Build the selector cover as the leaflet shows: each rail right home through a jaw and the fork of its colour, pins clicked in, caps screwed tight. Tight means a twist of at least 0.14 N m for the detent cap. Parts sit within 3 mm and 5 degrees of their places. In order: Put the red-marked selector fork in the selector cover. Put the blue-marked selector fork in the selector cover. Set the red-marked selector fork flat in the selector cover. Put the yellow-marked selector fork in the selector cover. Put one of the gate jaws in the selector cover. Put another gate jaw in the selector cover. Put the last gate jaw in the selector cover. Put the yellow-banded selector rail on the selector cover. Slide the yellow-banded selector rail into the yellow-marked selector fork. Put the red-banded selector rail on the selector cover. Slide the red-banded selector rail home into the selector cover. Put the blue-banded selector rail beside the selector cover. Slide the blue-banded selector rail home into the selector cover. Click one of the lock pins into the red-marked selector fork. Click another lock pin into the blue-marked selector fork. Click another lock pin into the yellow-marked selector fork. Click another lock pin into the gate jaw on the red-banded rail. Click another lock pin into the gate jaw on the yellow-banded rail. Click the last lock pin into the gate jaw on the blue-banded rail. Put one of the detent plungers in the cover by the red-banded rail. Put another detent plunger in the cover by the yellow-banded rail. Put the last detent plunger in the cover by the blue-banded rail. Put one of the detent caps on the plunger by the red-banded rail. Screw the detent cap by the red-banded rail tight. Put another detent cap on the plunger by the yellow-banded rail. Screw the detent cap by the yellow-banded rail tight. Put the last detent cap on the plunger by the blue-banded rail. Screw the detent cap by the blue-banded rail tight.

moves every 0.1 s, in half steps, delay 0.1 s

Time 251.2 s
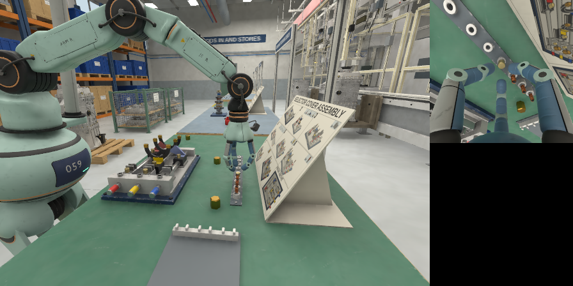C517 R519568403500600500521500402026t500479646i518511647m482510647e446460405

R500528500
R500514500
hold
hold
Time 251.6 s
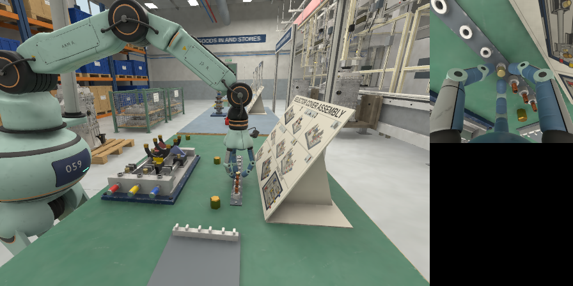C517 R519572403500600500522500402026t500479646i518511647m482510647e446462405

Rt500504500i496497500m504497500
hold
Rt500504500i496497500m505497500
Rt500504500i496497500m505497500
Rt500504500i496498500m505497500
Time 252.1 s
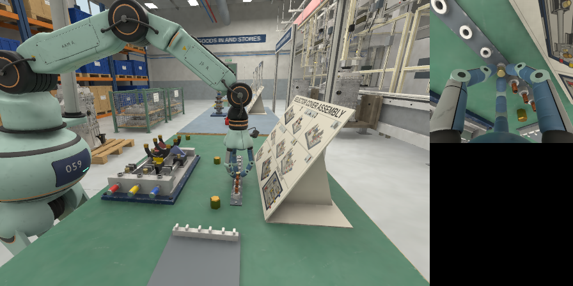C517 R519572403500600500522500402015t500484646i514507647m487507647e446462405

Rt500504500i495498500m505497500
Rt500499500i499500500
Rt500508496i488493493m512493493
Rt500518490i478487484m522488483
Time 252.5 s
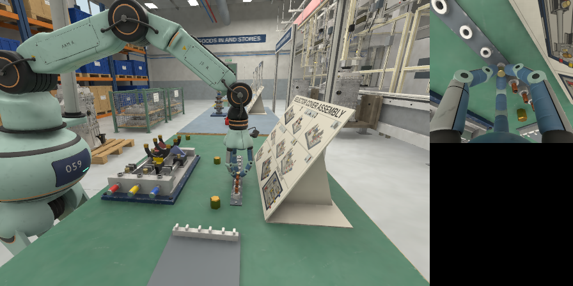C517 R519572403500600500522500402010t500486647i512507647m490505647e446462405

R500502500t500519490i477487484m522488483
Rt500517491i479488486m519489486
hold
R500498500
R500490500
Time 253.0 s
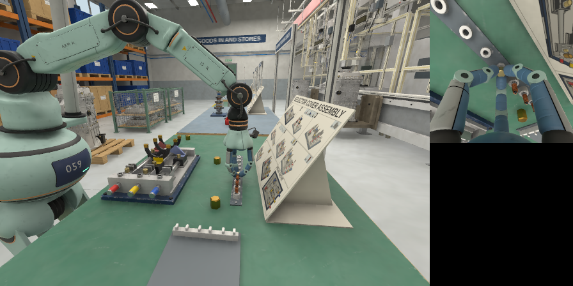C517 R519572403500600500522500402008t500487646i511506646m492505646e446462405

R498482500
R488474498500496500500
R472470493500490500500
R444466484500482500500
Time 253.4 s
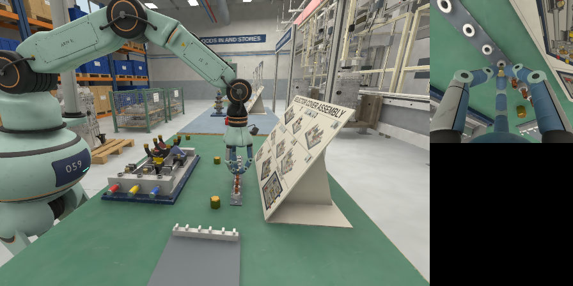C517 R518568403500600500524500403008t500487646i511506646m492505646e444456405

R419466475500472502500
R397464469500464502500t500517490i478486484m520488485
R383464464500458502500t500520488i476485481m523486482
R379466464500458502500t500522487i473483479m525485480
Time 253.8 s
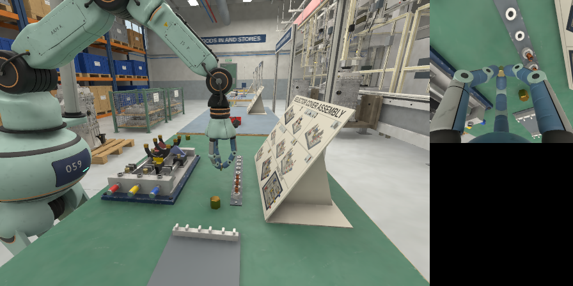C517 R499560397501600500545500411007t500487646i511506646m492505646e433437402

R383468464500458504500t500523485i472483477m526484478
R391472468500462504500t500523486
R405480473500466504500
R423490477500472502500
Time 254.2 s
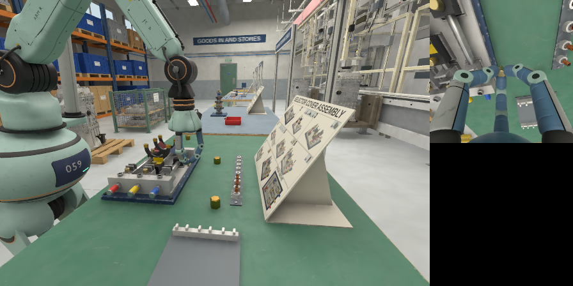C517 R475554390500600500569500428007t500488646i511506646m492505646e420423398

R441502482500478502500
R460514487500486502500
R482518493500494502500
R494514498
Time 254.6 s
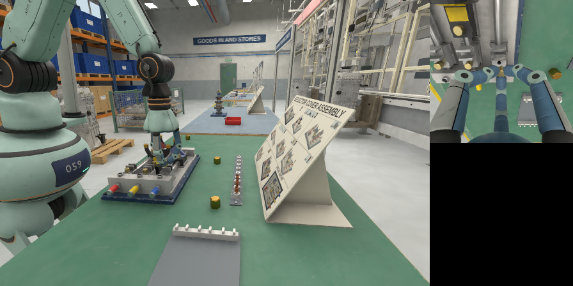C517 R463555386500600500579500438007t500488646i511506646m492505646e417421397

Ri473482478m526484479
hold
hold
R502502500
R502506502
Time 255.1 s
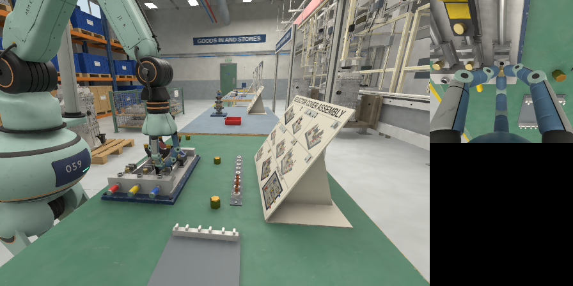C517 R463556386499600500579500439007t500487646i511506646m492505646e418421397

R502510502
R502510500
R500510500
R500510500
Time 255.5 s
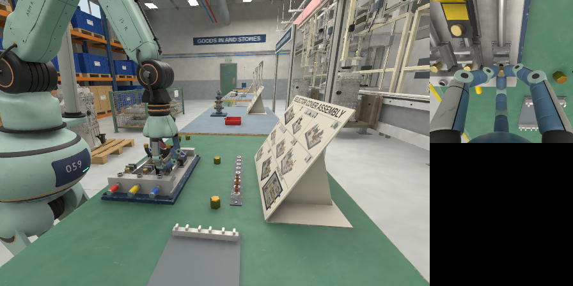C517 R463558386499600500579501438007t500487646i511506646m492505646e419423396

R500510500
R500510500
R500512500
R500514500
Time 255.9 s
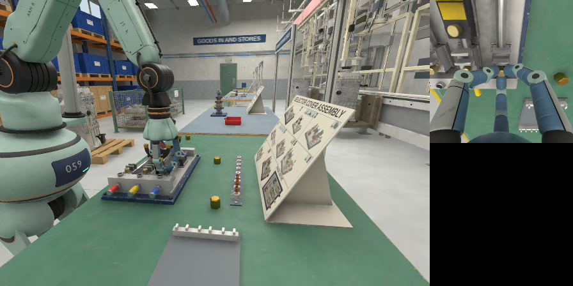C517 R463560386499600500579500438007t500488646i511506646m492505646e420424396

R500516500
R500518502t501522486i474481478m525484479
R500518502
hold
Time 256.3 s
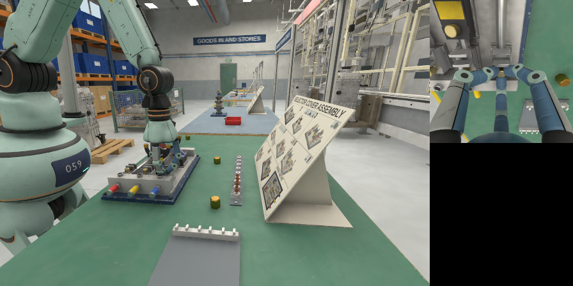C517 R463562386499600500579500438007t500488645i511506646m492505646e421424396

Ri472484478m527485478
hold
hold
R502500500
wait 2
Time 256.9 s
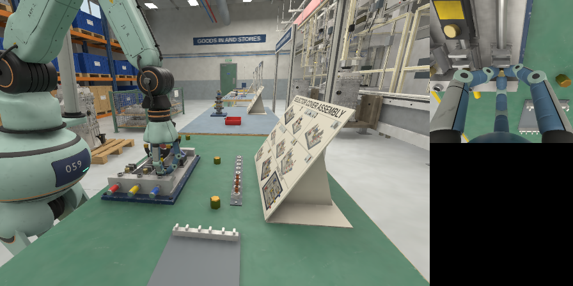C517 R463562386499600500579501439007t500488645i511506646m492505646e421424396

hold
R500500500
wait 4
Rt500511494i485491490m515491490
Rt500499500i499500500m501500500
Rt500498500i502501500m498501500
Rt500498500
hold
Rm499501500
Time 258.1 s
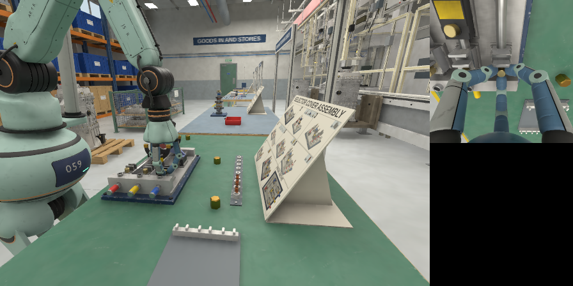C517 R463562386499600500579500438012t500485646i513508646m491506646e421424396

R500496502
R500490502m498501501
R502480504m499501500
R502472504
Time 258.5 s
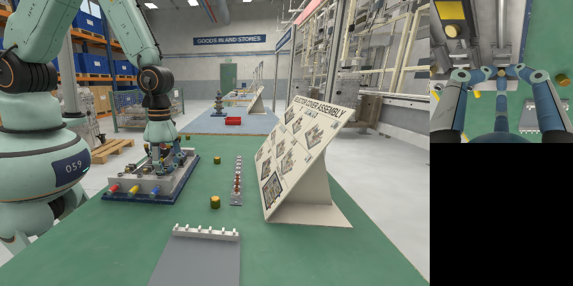C517 R463560386499600500579500438013t500485645i513508646m489507646e420423396

R500476504i501500500m499500500
Rm497501500
R500498500t500499501m497501501
Rm497501501
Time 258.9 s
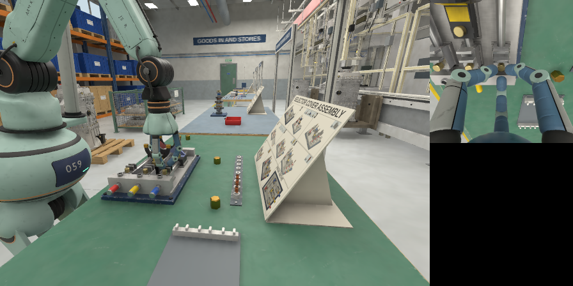C517 R463556387499600500579500438014t500485646i514508646m488507646e418421397

Rt500499501
Rt500504500i496498500m504498500
Rt500505500
Rt500505500m505497500
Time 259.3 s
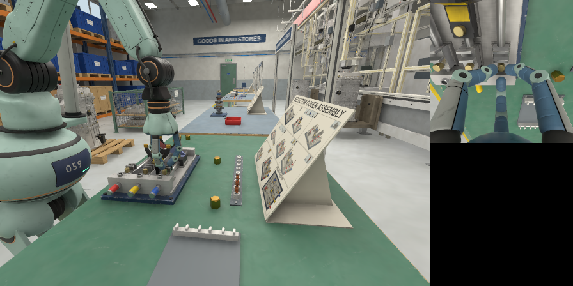C517 R463556387499600500579500438011t500487646i512507646m489507647e418421397

Rt500505500i496498500m505497500
Rt500505500i496498500m505497500
Rt500505500i496498500m505497500
Rt500505500i496497500
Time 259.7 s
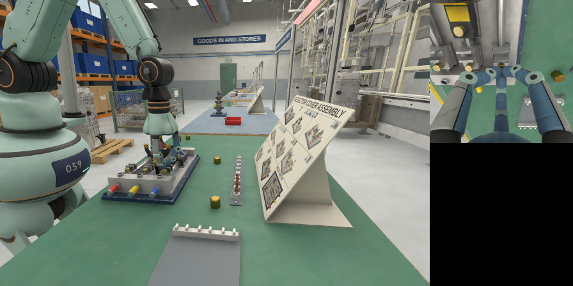C517 R463556387499600500579500438001t500492647i508505647m493504648e418421397

Rt500502500i497498500m502499499
R500504500t500505497i494496497m507496496
R500508500t500506497m508495496
R500512500
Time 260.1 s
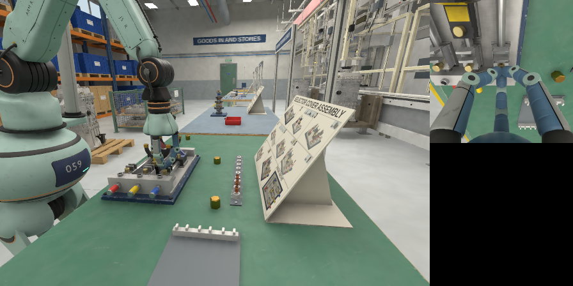C517 R463557387499600500579500438000t500493647i507504647m494504648e418422397

R500514500
R500514500
R500516500
R500516502
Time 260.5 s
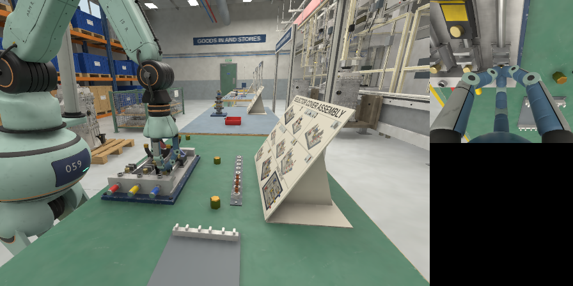C517 R463558387500600499579500438000t500493648i507504647m495503647e419422397

R500516502t500505497m506497497
hold
Rt500507496i491496495m509496496
Rt500508496
R500504502t500506497i493497496m508496497
R500486502t500500499i499500498m501500499
R522478505500494500500t500492499i506504499m493504499
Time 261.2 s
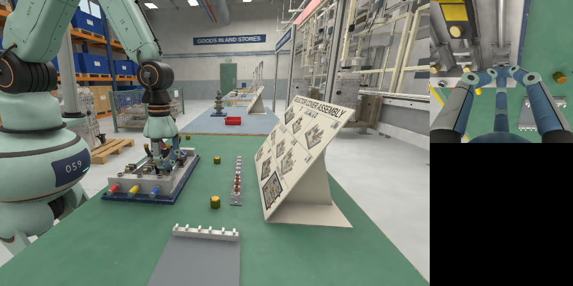C517 R463558387499600500579500438000t500492647i507504647m494504647e419422397

R558480508500484498500t500490500i508505500m490505500
R592496511500474500500m491505500
R616510514500468502500t500496500
R622518516500466500500m498501500
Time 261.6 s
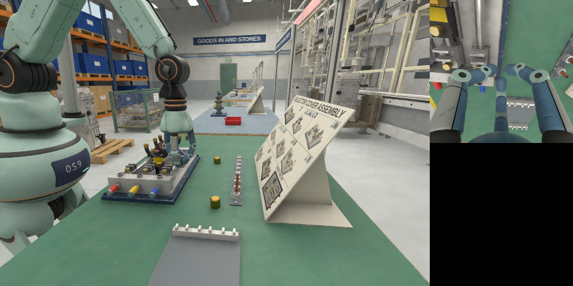C517 R481556389499600499588501453018t500483647i515508647m485509646e425428398

R622520516500466500500
R614520514500470500500
R598518511500474498500
R584516511500478498500
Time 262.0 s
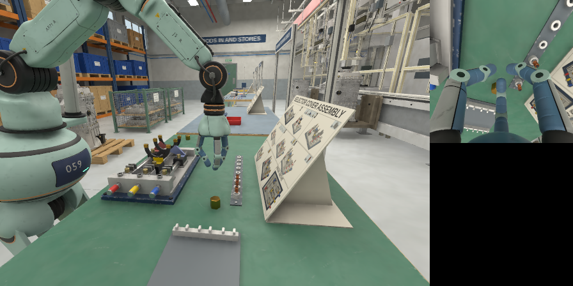C517 R505560392498600499597501474020t500482646i515509647m484509647e438445400

R566512508500482498500
R550508506500486498500
R538506505500488498500
R522504503
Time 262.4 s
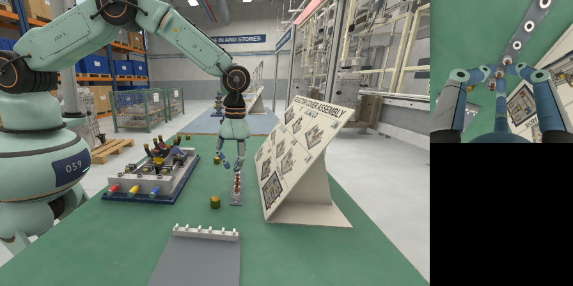C517 R517562394499600499599501486020t500482646i515509647m484509647e443455401

R508502500
R502500500
hold
hold
R500518500502498498500
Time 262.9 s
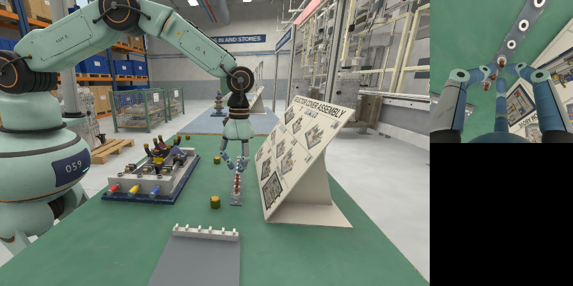C517 R518562394499600499599501486020t500482646i515509647m484509647e444456401

R500534500
R500534500
R500524500
R500514500
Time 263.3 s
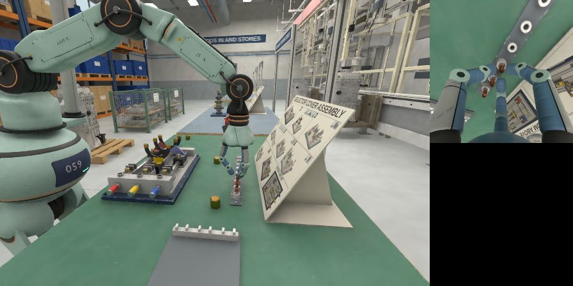C517 R518568394500600500599500487020t500482646i515509647m484509647e445460401

hold
R500500500
hold
Rt500505500i495497500m504498500
hold
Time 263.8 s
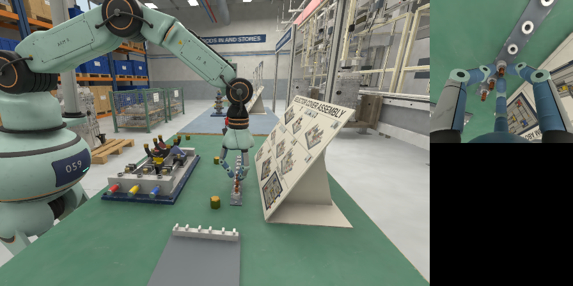C517 R518569394500600500599500487019t500482646i515509647m484509647e445460401

Rt500505500i495497500m505498500
Rt500505500i495497499m505497500
Rt500505500i495497499m504497500
Rt500501500i498499499m501499499
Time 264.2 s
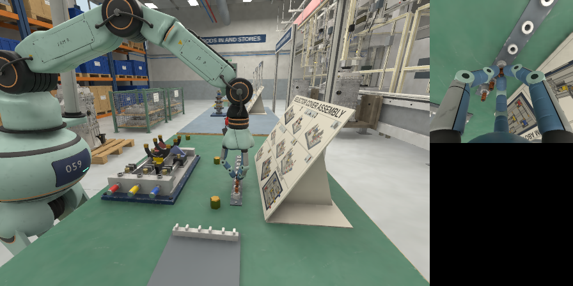C517 R518569394500600500599500487007t500489647i510506647m489506647e445460401

Rt500504497i493496496m506496496
Rt500508495i488493493m512493493
R500498500t500510494i486492491m514492491
R500486500
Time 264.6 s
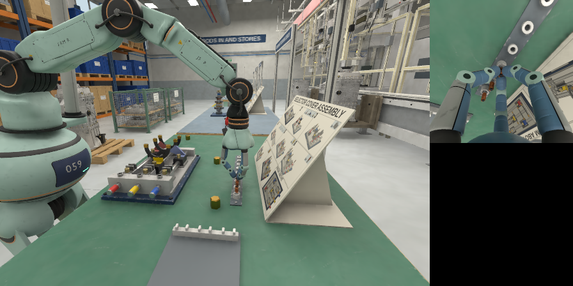C517 R518569394500600500599500487005t500490646i508505646m490505646e445460401

R498472500
R486466498
R470464495m513493492
R442464492
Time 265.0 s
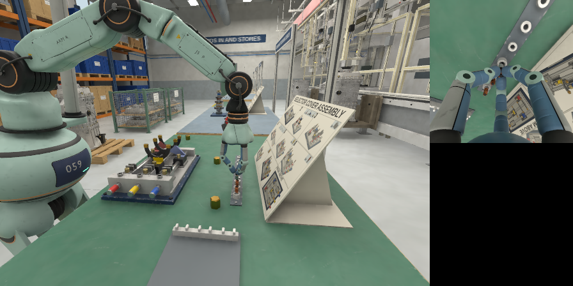C517 R516563394500600500599500487004t500490646i508504646m490505646e442453400

R412464489
R388464486
R372462484
R369462482
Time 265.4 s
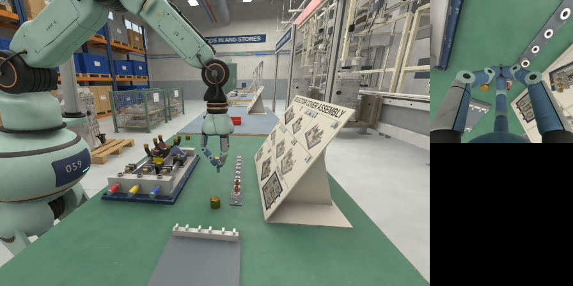C517 R496556391501600500599499487004t500490646i508504646m490505646e430433399

R369464482
R368464484
R370464484
R369464482500502504500
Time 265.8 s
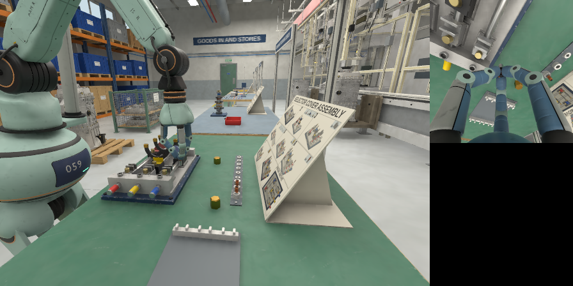C517 R468548387501600500599499487004t500490646i508504646m490505646e411416398

R374468484
R386478484
R402494487
R426518490
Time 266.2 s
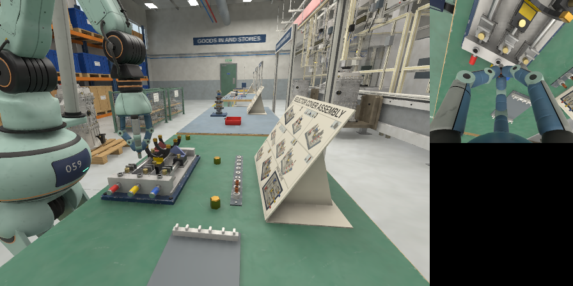C517 R442542384501600500599499486004t500490646i508504646m490505646e395407399

R450536492
R474538495
R492530498
R498516500
